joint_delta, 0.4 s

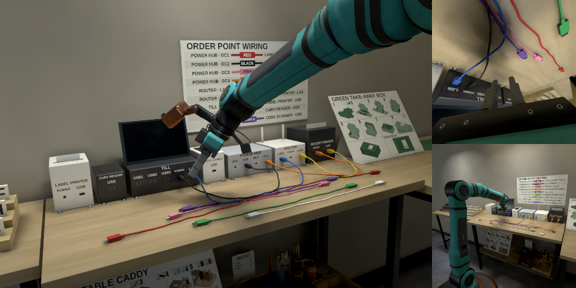R joints -6 5 105 36 56 -77, 742 187 90, 24 52 -82, -91 41 0, 23. Camera -97 413 330, 93 -32 -19, -34 -94 -5

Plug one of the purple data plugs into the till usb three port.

R501521480512622323500
